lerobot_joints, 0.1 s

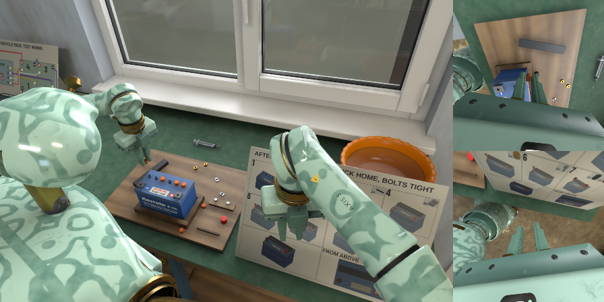R joints 129 64 -91 129 -112 123 -16, 401 -263 228, 0 -1 -100, 63 -77 1, 21. L joints 95 57 -70 125 -135 128 105, 443 244 143, 2 1 -100, 100 -9 1, 13. Torso joints 197. Base. Camera 56 -415 772, 57 49 -66, 60 -80 -8
{"right_j1.pos": 129.4, "right_j2.pos": 63.9, "right_j3.pos": -91.4, "right_j4.pos": 128.7, "right_j5.pos": -111.9, "right_j6.pos": 123.5, "right_j7.pos": -16.0, "right_grip.pos": 19, "left_j1.pos": 94.6, "left_j2.pos": 57.5, "left_j3.pos": -69.9, "left_j4.pos": 125.2, "left_j5.pos": -135.0, "left_j6.pos": 128.3, "left_j7.pos": 105.4, "left_grip.pos": 11, "t1.pos": 197.1, "forward.pos": 0.0, "left.pos": 0.0, "turn_left.pos": 0.0}

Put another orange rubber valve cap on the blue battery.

{"right_j1.pos": 129.4, "right_j2.pos": 64.0, "right_j3.pos": -91.4, "right_j4.pos": 128.7, "right_j5.pos": -111.9, "right_j6.pos": 123.5, "right_j7.pos": -16.0, "right_grip.pos": 19, "left_j1.pos": 94.1, "left_j2.pos": 53.1, "left_j3.pos": -68.9, "left_j4.pos": 129.2, "left_j5.pos": -135.1, "left_j6.pos": 130.4, "left_j7.pos": 112.4, "left_grip.pos": 11, "t1.pos": 197.0, "forward.pos": 0.1, "left.pos": 0.3, "turn_left.pos": 0.0}
